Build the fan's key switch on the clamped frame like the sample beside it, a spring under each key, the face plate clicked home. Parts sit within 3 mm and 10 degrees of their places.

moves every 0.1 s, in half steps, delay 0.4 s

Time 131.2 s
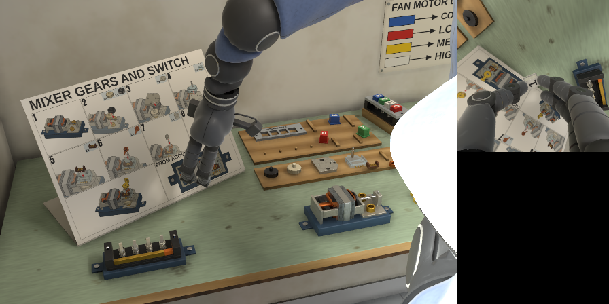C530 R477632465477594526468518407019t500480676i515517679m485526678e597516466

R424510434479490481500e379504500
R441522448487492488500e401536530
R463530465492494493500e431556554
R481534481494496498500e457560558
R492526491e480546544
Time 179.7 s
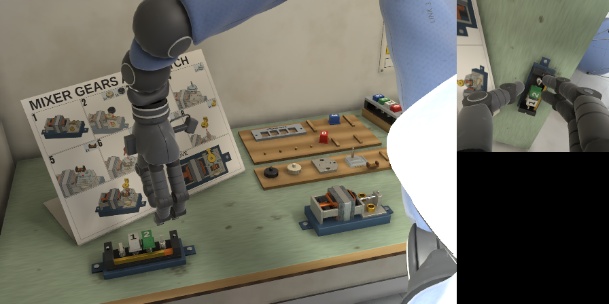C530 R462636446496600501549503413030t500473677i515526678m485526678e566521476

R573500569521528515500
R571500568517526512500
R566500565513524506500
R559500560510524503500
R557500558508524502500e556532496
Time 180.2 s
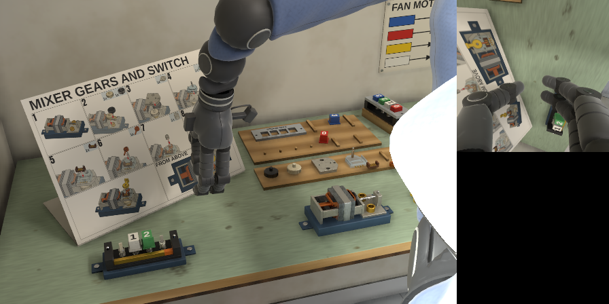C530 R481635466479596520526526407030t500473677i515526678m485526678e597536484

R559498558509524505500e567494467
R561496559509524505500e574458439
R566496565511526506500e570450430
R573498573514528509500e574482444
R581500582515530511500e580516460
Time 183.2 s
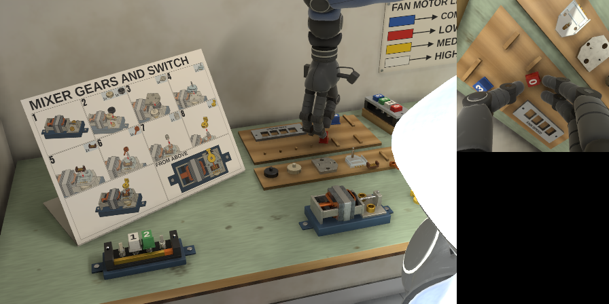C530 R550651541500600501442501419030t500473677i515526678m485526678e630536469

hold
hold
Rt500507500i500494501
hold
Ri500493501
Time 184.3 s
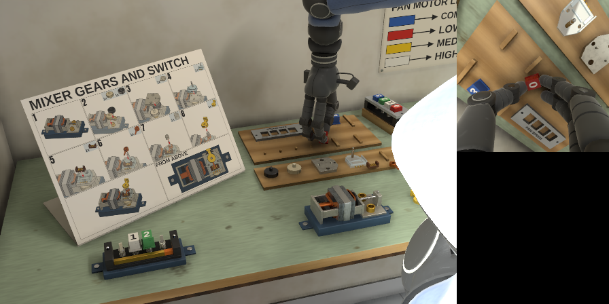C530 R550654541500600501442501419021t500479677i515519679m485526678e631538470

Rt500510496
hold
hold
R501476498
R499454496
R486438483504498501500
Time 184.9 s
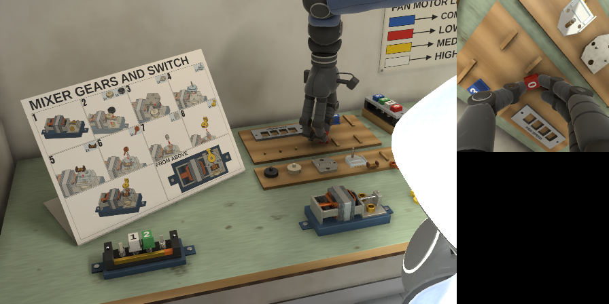C530 R550654541500600501442501419020t500478677i515517679m485526678e631538470

R468434467512494502500
R448444444526492504500
R429460425539492508500
R423478417548490513500
R422488415552490514500
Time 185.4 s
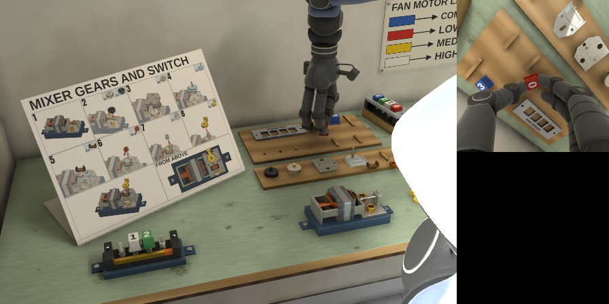C530 R549646540500600502442501418020t500479677i515517679m485526678e631534468

R418494414547490517500
R412494412536488518500e492498506
R411492411515486513500e470492516
R409492411498486508500e452490525
R407492414487486502500e442490530
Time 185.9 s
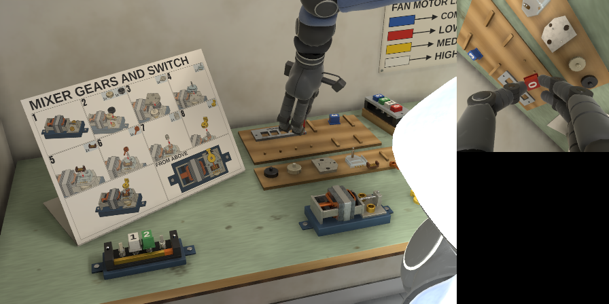C530 R529637520490590542448531420020t500479677i515517679m485526678e638531459

R407492414483484501500e435486528
R407490414483484501500
R408490412485486502500
R408490412487486502500
R408490412489484503500e427500534
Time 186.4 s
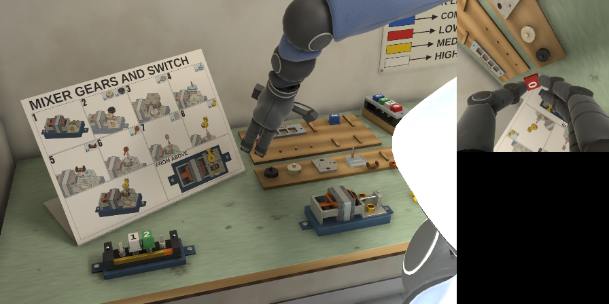C530 R505635497478586546455532417020t500479677i515517679m485526678e623525463

R408490412489484503500e426512542
R409492415487486500500e418498527
R409490417481488494500e404478505
R409488417475488486500
R410490419471488478500
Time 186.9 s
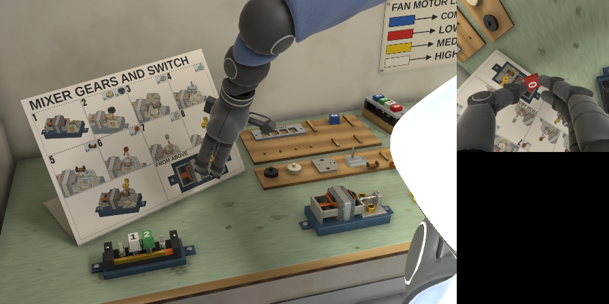C530 R483634476473590535465524410020t500479677i515517679m485526678e605519466

R413492424470488474500
R417496430473490473500
R422502434477492474500
R436514442483492480500e388516503
R451526455489494488500e413546536
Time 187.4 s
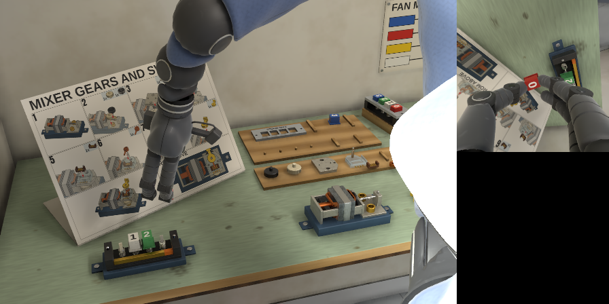C530 R460632453480597516477512403020t500479677i515517679m485526678e576511465

R471534472493496496500e441560555
R486532485496498499500e464558554
R496520492e482542538
hold
R501498498
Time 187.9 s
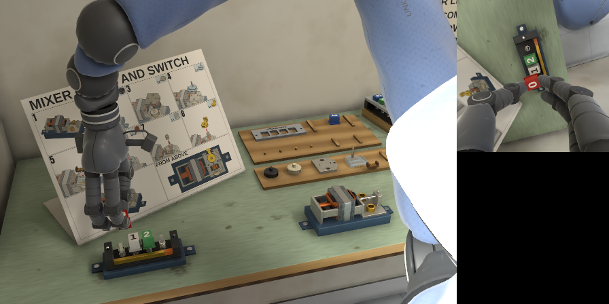C530 R442635437500600500485500401020t500479677i515517679m485526678e545511462

hold
hold
hold
hold
R503496499
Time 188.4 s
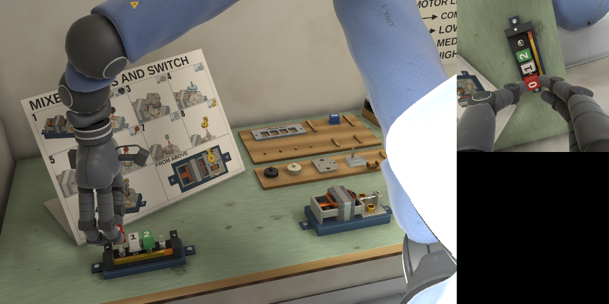C530 R440640435501600498486498401020t500479677i515517679m485526678e540519469

hold
hold
hold
R499504497498502499500e493516515
R498510499496504499500e492528527
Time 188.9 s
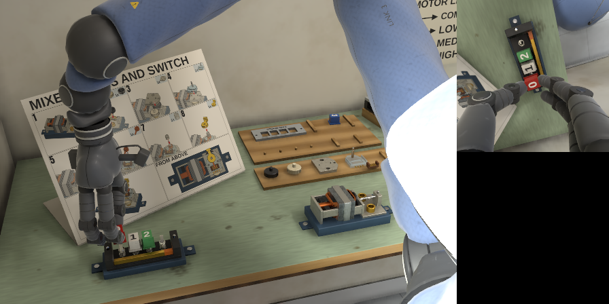C530 R440640436501600498486498401020t500479677i515517679m485526678e540519470

R500512500e491532529
R501508498e494530525
R501506496e493528523
R501506496e492526520
R501508496e493528521
R501508496e493528521
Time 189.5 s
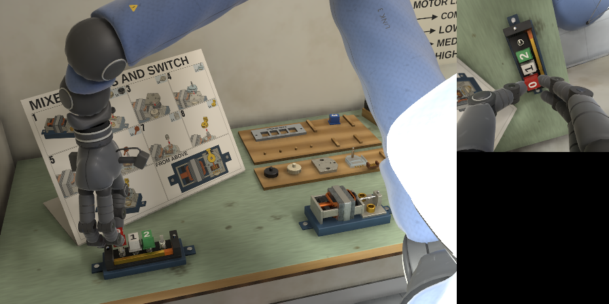C530 R439643436501600496484496401020t500479677i515517679m485526678e539524474

R503508499e493520515
R501506498e495512509
R501504496
hold
hold
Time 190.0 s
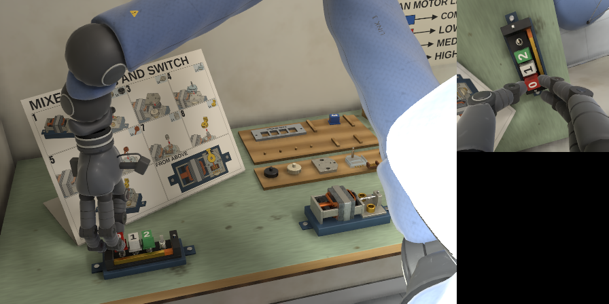C530 R440645436501600496484496401020t500479677i515517680m485526678e537529478

Rt500501500i500498499
Rt500501500i500499500
Rt500499500i500501500m500501500
R501498498t500498500i500501500m500503500
Rt500497500i500502500m500504500
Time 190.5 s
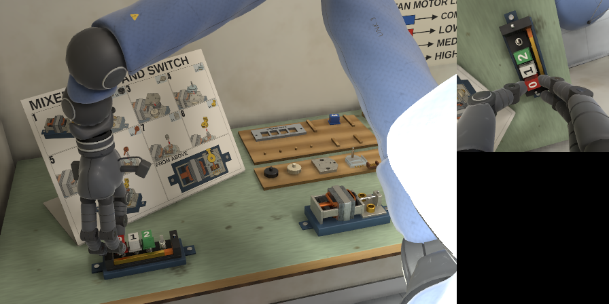C530 R440646436501600496484496401020t500479677i515517680m485526678e537530479

Rt500496500i500504500m500505500
Rm500502500
Ri500507499m500498500
R501496498t500501500i500503499m500493500
R503478499i500501499m500494500
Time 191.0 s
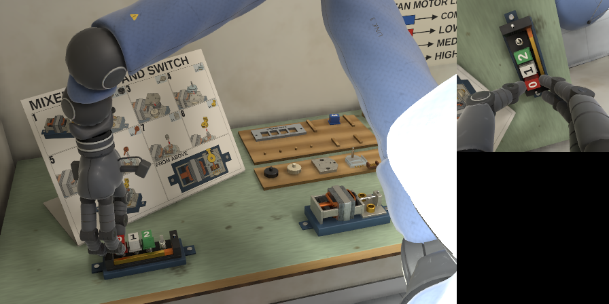C530 R440646436501600496484496401025t500476677i515520680m485528678e537530479

R504458499i500499499
R519446514501504503500
R539446535505508506500i500499499
R565460560510512514500
R581476576519516521500e630540547
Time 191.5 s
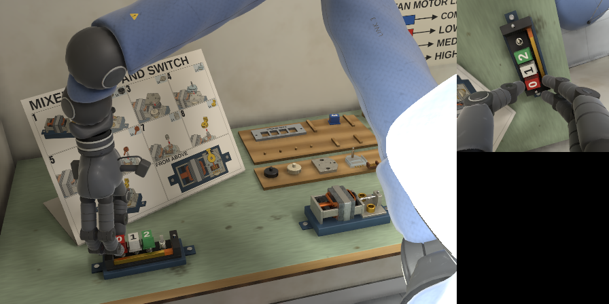C530 R440644436501600496484496401028t500475677i515525679m485525678e539528478

R593490584523518526500
R596498587527520527500
R597500585530522526500
R593500584531522522500e616592538
R578500573524520516500e590578528
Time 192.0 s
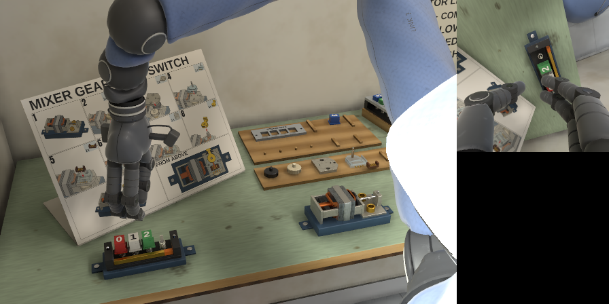C530 R454634450488599505474502403026t500475677i515524678m485524678e568535487

R561500559517516507500e569540507
R552498548513514504500e562510490
R553496546511514504500e562504482
R553496550510514503500e562506482
R555498553506514500500e560508481
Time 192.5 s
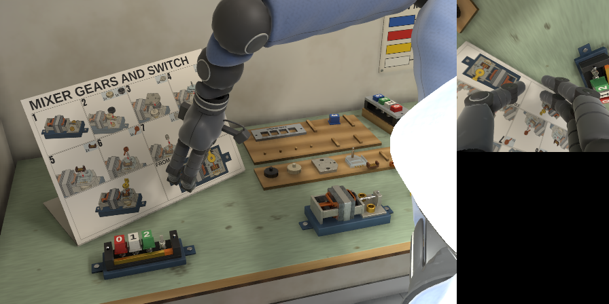C530 R475635471471592528457514411026t500475677i515524678m485524678e594553495

R555498553506516500500e560500477
R557498553508516502500e566482462
R560496557510516503500e572458443
R565496560511516504500e570444430
R573496569515520505500e571468441
